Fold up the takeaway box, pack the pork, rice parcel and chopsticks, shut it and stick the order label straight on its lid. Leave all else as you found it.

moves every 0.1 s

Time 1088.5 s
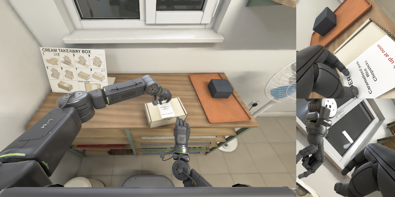C551 R536627316514537592498407538008t513524604i513554605m506536562r492533555l482532550e583619214 L524637352498600507405500469014t513480605i512442605m505463563r492466555l482467550e440583306 E500552

Lt499500500i499496500
Lt499499500i500498501
R501501500 Lt499498500i500500501
Li500501501
Lt499497500i500501501
Lt499496500i500502500
Lt499495500i500502500
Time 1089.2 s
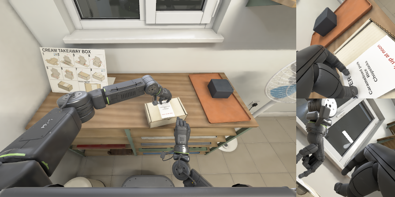C551 R537628316514537592498407538008t513524604i513554605m506536562r492533555l482532550e583619214 L525637352498600507405501469013t512478605i512442606m505463563r492466555l482467550e439583306 E500552

Lt500496499i500503499
Lt500496499
L498505500t500496499i501505499
L498500499t501496499
R499500500 L497496498t501496499i501506499
R499500500 L499493489i501506499
L503491480t500501500i500504499
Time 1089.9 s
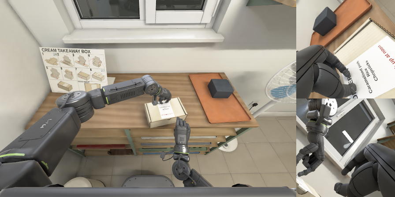C552 R537628316514537592498407538008t513524604i513554605m506536562r492533555l482532550e583619214 L524636350498600507405500469006t513473604i513447605m505463563r492466555l482467550e438582305 E500552

L506495472i500499500
L507500470t500502501
L505508477
L502512486t500501500
L500510494
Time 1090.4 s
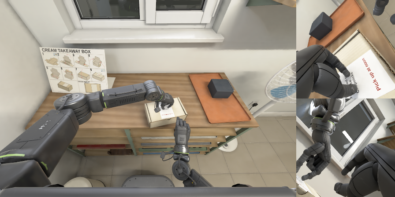C552 R537628316514537592498407538008t513524604i513554605m506536562r492533555l482532550e583619214 L526637342498600507405500469008t512475605i513446605m505463563r492466555l482467550e436584305 E500552

hold
L499499499
L500495497i500499501
L502492490
L504491482e497496501
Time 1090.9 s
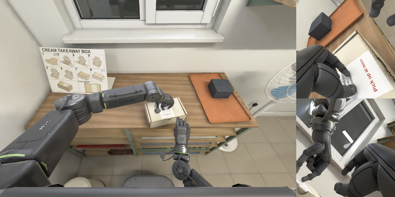C552 R537628316514537592498407538008t513524604i513554605m506536562r492533555l482532550e583619214 L526637340498600507405500469009t512476604i513445606m505463563r492466555l482467550e436584304 E500552

L505495475
L505501474
L504508480
L502511488
L501510494
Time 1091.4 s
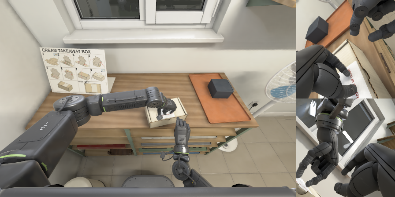C552 R537628316514537592498407538008t513524604i513554605m506536562r492533555l482532550e583619214 L528637333498600507405500469009t512476604i513445606m505463563r492466555l482467550e435586304 E500552

hold
hold
hold
R491516499496499498500e490504498 L499491499t500503500i500497500
R482532498492498495500 L497478499t500509500i500491499
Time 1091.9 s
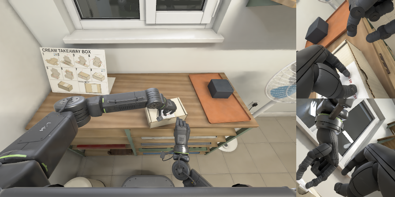C551 R536629316514538591498408538008t513524604i513554605m506536562r492533555l482532550e583619214 L528638332498600507405500469009t512476604i513445606m505463563r492466555l482467550e435586304 E500552

R474544497489497493500 L487465499t500514500i500484499
R471547498488497493500 L474460499t500515500i500485500
R473542503490497494500 L460462499
R476535510493498496500 L451465499
R482523515 L446467499
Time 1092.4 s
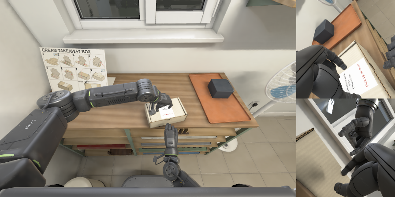C552 R526646317515548586489414550008t513524604i513554605m506536562r492533555l482532550e574623216 L518624332498600507405500469035t512493604i513428605m505463563r492466555l482467550e425579304 E500552

R488513519 L444469499e451477487
R492505520 L443469499
R494501520 L446471499
R495500520 L460478499
R495500519
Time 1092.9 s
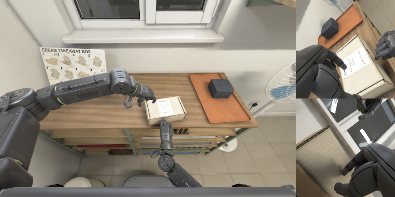C551 R523649325515549586488415551008t513524604i513554605m506536562r492533555l482532550e569626223 L498613332498600507405501469035t512494604i513428605m505463563r492466555l482467550e407571298 E500552

R497500514
Ri500501501
R500499503
hold
Ri500501500
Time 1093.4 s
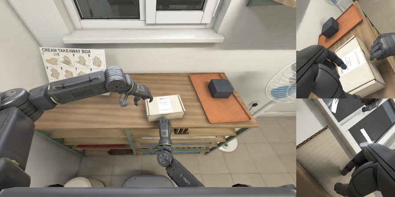C552 R522649328515550586488415551008t513524604i513554606m506536562r492533555l482532550e568626226 L495611332498600507405500469035t512494604i513428605m505463563r492466555l482467550e405570296 E500552

Ri500502500
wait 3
R500499499i499502500
L501500499
hold
hold
R506497489t500493500i500509500
R512494479t500489501i500515500
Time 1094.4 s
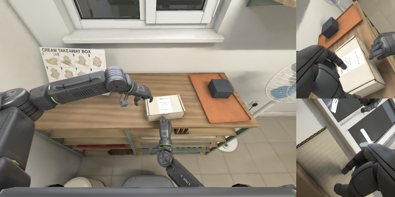C552 R522649327515550586488415551014t513521604i512560605m505536563r492533555l482532550e568626225 L495612332498600507405500469035t512494604i513428605m505463563r492466555l482467550e405570296 E500552

R522489473t500490500i500511500
R530483475t500494500i500503500
R539477483501500500500
R546472491
R551468497502500500500
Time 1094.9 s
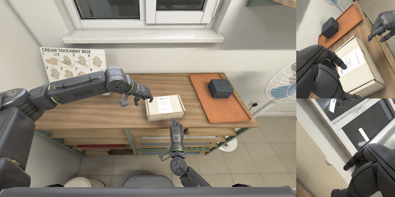C552 R536641320515550586488415551025t513513604i513566605m505536563r492533555l482532550e580621216 L495612332498600507405500469035t512494604i513428605m505463563r492466555l482467550e405571297 E500552

R553467499503500500500e540477488
R553466500e540475490
R550467500503501501500
R536476500
hold
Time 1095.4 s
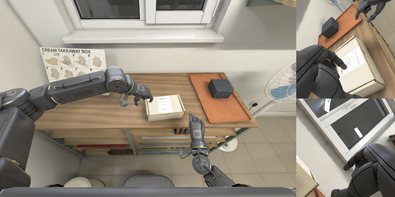C552 R555629320514548587489414549025t513513604i513566605m505536563r492533555l482532550e595611212 L495611332498600507405500469035t512494604i513428605m505463563r492466555l482467550e405571297 E500552

R508494499
hold
hold
hold
hold
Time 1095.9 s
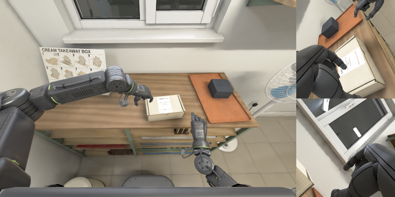C552 R556629320515547587489413549025t513513604i513566605m505536563r492533555l482532550e597610212 L495611332498600507405500469035t512494604i513428605m505463563r492466555l482467550e405570297 E500552

hold
hold
hold
hold
hold
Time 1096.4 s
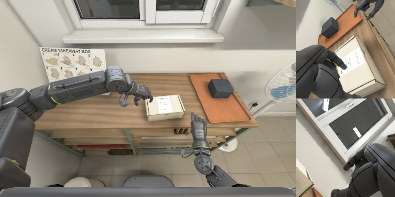C552 R556629320515547587489413549025t513513604i513566605m505536563r492533555l482532550e597610212 L495611332498600507405500469035t512494604i513428605m505463563r492466555l482467550e405570297 E500552

done
